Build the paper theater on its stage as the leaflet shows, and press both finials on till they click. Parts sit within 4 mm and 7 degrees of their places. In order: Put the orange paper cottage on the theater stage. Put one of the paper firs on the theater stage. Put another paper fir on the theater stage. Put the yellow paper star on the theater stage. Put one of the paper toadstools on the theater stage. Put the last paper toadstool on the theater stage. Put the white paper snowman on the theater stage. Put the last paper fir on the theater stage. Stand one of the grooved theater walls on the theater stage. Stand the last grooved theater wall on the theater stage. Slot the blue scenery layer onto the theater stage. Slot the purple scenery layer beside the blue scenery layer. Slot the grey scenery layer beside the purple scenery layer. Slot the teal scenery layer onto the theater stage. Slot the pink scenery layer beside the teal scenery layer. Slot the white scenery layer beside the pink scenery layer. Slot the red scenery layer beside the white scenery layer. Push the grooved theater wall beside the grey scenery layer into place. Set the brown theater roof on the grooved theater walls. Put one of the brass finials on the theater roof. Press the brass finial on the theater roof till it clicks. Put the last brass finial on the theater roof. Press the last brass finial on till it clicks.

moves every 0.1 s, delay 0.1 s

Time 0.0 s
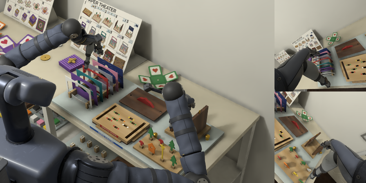C539 R536762540500600500544500590096t515488623i521606624m504606625r487607622l472604602e544758454 L453738601500600500456500410096t515512623i521394624m504394625r487393622l472396602e371727573

hold
B503500494
B510500479
R501500500 B517499461
L505502501 B521499451
R504502500 L505501500 B520499455
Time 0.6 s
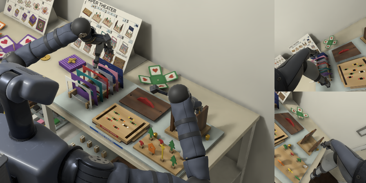C539 R547762532500600500552500585096t515488623i521606624m504606625r487607622l472604602e547758445 L471738602500600500448500415096t515512623i521394624m504394625r487393622l472396602e386727581

B515500468
L496498499
R495497500 L494498500
hold
hold
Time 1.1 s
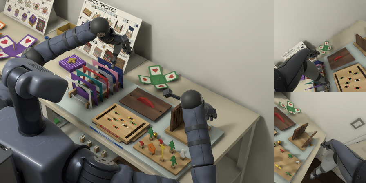C539 R553762528500600500557500582096t515488623i521606624m504606625r487607622l472604602e548758441 L481738601500600500443500418096t515512623i521394624m504394625r487393622l472396602e396727586

L502501500
hold
hold
hold
hold
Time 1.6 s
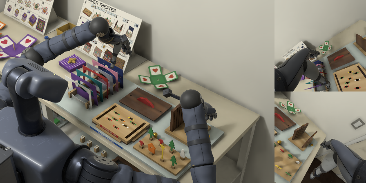C539 R554762528500600500557500582096t515488623i521606624m504606625r487607622l472604602e548758441 L481738601500600500443500418096t515512623i521394624m504394625r487393622l472396602e395727586

hold
hold
Lr500502501
Li501500500m501500500r500525500l501510505
Li502500500m502500500r501555484l504540505
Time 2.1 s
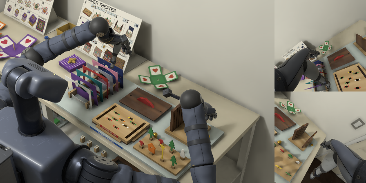C539 R554762528500600500557500582096t515488623i521606624m504606625r487607622l472604602e548758441 L481738601500600500443500418096t515512623i521394624m504394625r487400623l472398603e395727586

Li502500500r502559458l507562483
Lr502537446l506551456
Lr501512463l503523457
Lr501501485l500502474
Lr500500496l500500494
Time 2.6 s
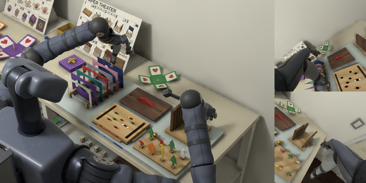C539 R554762528500600500557500582096t515488623i521606624m504606625r487607622l472604602e548758441 L481738601500600500443500418096t515512623i523394624m506394625r490460568l479461563e395727586

Lr500500498l501500498
Ri499500500m500491500r500498500 Lr500500499l501500498
Ri497500500m500470494r500475500l501490505
Ri495500500m501447474r501445484l504460505
Ri495500500m502450454r502441458l507438483
Rm502471458r502463446l506449456
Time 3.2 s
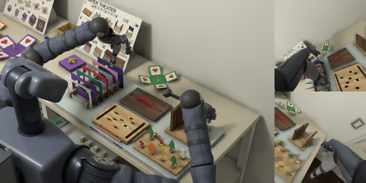C539 R554762528500600500557500582080t515488623i517605624m505561609r488563614l474576610e548758441 L481738601500600500443500418096t515512623i523394624m506394625r490460566l479461560e395727586

Rr501488463l503477457
Rm500499492l500498474
Rr500501497l500500494
Rm500500499r501500498l501500498
Rl501500498
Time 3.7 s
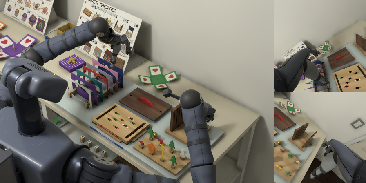C539 R554762528500600500557500582072t515488623i515605624m506544575r490540566l479538562e548758441 L481738601500600500443500418096t515512623i523394624m506394625r490460566l479461560e395727586

Rl501500498
Rt500504501i500491502l500501498 L499500501t500496501i501507501m500504500
R499498500t500512502i500483502 L496502505t500488501i501515501m500512500
R498497500i500484501 L491504512500501500500i500514501m500512500
R493496502500501499500t500512500i500489500 L483509522500502500500t500487500i500511500m500512500
R488496503499502498500t500509500i500489500 L476515531500502500500t500488500i500511500m500512500
R483498504498502497500t500509499i500488500 L472518536500502500500t500487500i500511500m500512500
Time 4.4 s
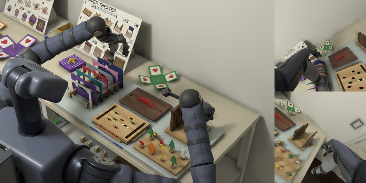C539 R553761528500600500558500582050t515500625i515587625m506544575r491540566l479539559e548758442 L478740607500600500442500419076t515499624i524411626m506407625r490460566l479461560e391729587

R480501505498503496500t500511500i500489500 L472519538500502500500t500487500i500511500m500512500
R477503505498504496500t500510500i500488500e500497514 L472519538500503500500t500489500i500512500m500512500
R475504505498504496500t500511500i500487500e502491512 L472519537500503500500t500490500i500513500m500512500
R474505505498504495500t500509500i501488500e502489514 L472519537500502500500t500491500i500513500m500512500
R474506505498504495500t500510500i500493500e501491516 L472520537500502499500t500491500i500506500m500511500
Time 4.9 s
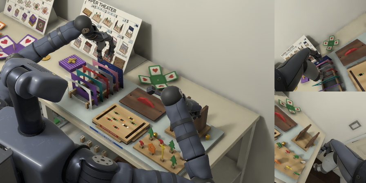C539 R540762531508600496563498578022t515518625i515567626m506544574r491540566l479539559e548755451 L461752629499600500438499422035t515479624i524432626m506428625r490460566l479461560e375737588

R474506505498503496500t500511500i500496500e500490518 L472520537500503499500t500491500i500504500m500505500
R475507506498503496500t500511500e499490520 L473519536t500497500m500504500
R476509505498504496500t500507498i501491497m500500499e498491521 L477517531501502500500t500496500
R477511505498504496500t500502500i500499500m500499500e498492520 L481514525t500495499i499504499m500504499r500500499l500500499
R478513505499503496500t500501500i500502500m500499500e497492519 L487511517500501500500t500498500i500500499m500501500r500499500
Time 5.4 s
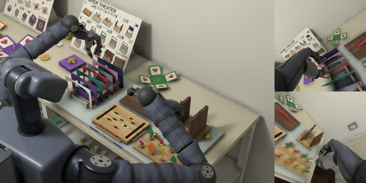C539 R528766533516598492568495574005t515531624i516559625m506544574r491540566l479539559e548751459 L448761646500600500435500424019t515471624i524437626m506437626r490460566l479461560e369740587

R479515505499503497500e497491518 L492507510r500500501
R481518504498503497500e497491517 L497503504i500498500r500500501
R483520503498502497500t500501500e497491515 L499500501501500500500
R486521502499502498500m500501500e496495513
R488522502499502498500e496501511 L500500499
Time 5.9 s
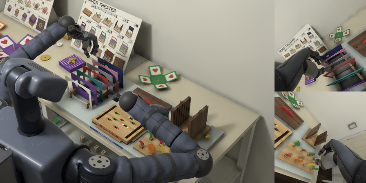C539 R517775535522597488571492570005t515532624i516561625m506543574r491540566l479539559e546747469 L444764651500600500434500425016t515469624i523437625m506438625r490460566l479461559e368741587

R490524502e496501509
R492524502e498497506
R495523501500501499500e499496505
R496521501e499496505
R497518500e499497503
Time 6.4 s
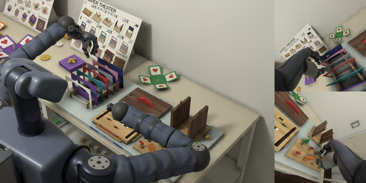C539 R512787536524596487573491568005t515533624i516561625m506544574r491540566l479539559e544746473 L444765651500600500434500425016t515469624i523437625m506438625r490460566l479461559e367741587

R498514500e499498502
R499510500e499498502
R500508500e500497501
R500507500e500498501
R500506500
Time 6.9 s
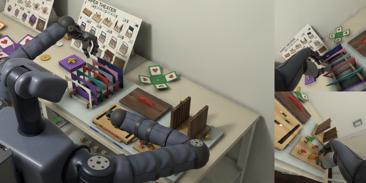C539 R511795536525596487573491568005t515533624i516561625m506544574r491540566l479539559e544744475 L444765651500600500434500425016t515469624i523437625m506438625r490460566l479461559e367741587

R500504500
R500502500
hold
hold
hold
R501501499499499500500
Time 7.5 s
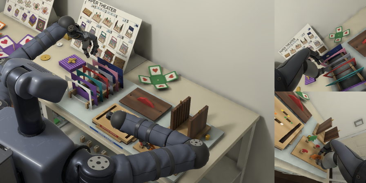C539 R511797537524596487573491568005t515533624i516561625m506544574r491540566l479539559e544745475 L444764651500600500434500425016t515469624i523437625m506438625r490460566l479461559e367741587

R502501500t500504500i500497500
R501501500t500505500i500496500
R500500500500499500500i500496500
Rt499504500i500496500
Rt500504500i501496500
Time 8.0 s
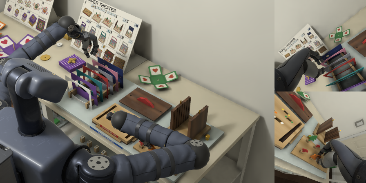C539 R512797536525596486572492569000t515537624i516557625m506544574r491540566l479539559e544745474 L444765651500600500434500425016t515469624i523437625m506438625r490460566l479461559e367741587

Rt500504500i501495500
R500499500t500504500
R500492500t500504498i500496498m500500499
R500483500t501508496i501492496m500500497r500500498l500500498
R498469503r500500497e500471507
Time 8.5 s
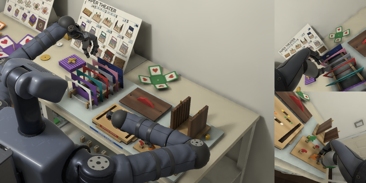C539 R512794537525596486571492569000t515540624i516554625m506544573r491540565l479539559e545743474 L444765651500600500434500425016t515469624i523437625m506438625r490460566l479461559e367741587

R494460509t501509497i501492497m500500497l501500497e497452515
R486461520m500500497r500500497e489446524
R479469530t501508498m500500497r500500497l501501498e478449533
R475480538500501500500m500500497l500500498e469458539
R473489543m500500497r499500497l500500498e466476540
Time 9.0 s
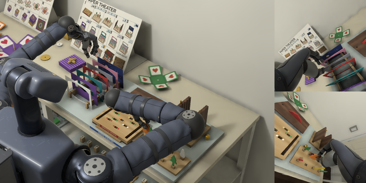C539 R505777547525596486572491569000t515541624i516554625m506544569r491540561l479540555e540722484 L444765651500600500434500425016t515469624i523437625m506438625r490460566l479461559e367741587

R471496544e466494539
R471501543500500500500m500500497r500501497l500501498e465504537
R472505544e463508535
R472507543e462510532
R473510540501500500500m500501498r499501499l500501498e464517528
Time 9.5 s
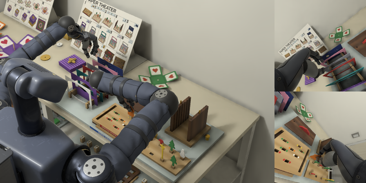C539 R488777573525596485573492568000t515541624i516554625m506544565r491540557l479541553e516718508 L444765651500600500434500425016t515469624i523437625m506438625r490460566l479461559e367741587

R477514535e469530523
R485520523e479535515
R493524511501500500500m500500499r500502499e490532507 Le499498500
R499520504e498523501
R500514500e500513500
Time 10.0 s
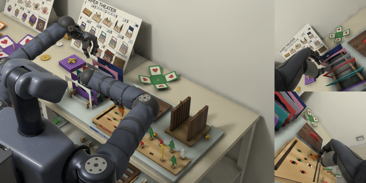C539 R480787584525596485573492568000t515541624i516554625m506545563r490542556l478542551e506733515 L444764652500600500434500425016t515469624i523437625m506438625r490460566l479461559e367740587

R500509499e500506500
R500505500
hold
R500502499
hold
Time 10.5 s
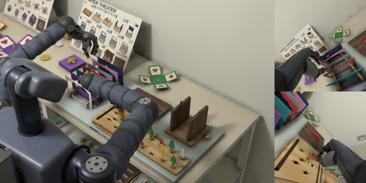C539 R480789584525596486573491568000t515541624i516554625m506545563r490543556l478542551e506735515 L444765651500600500434500425016t515469624i523437625m506438625r490460566l479461559e367740587

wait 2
R501500500
R501501500
R501502500
R501504500
R500505500
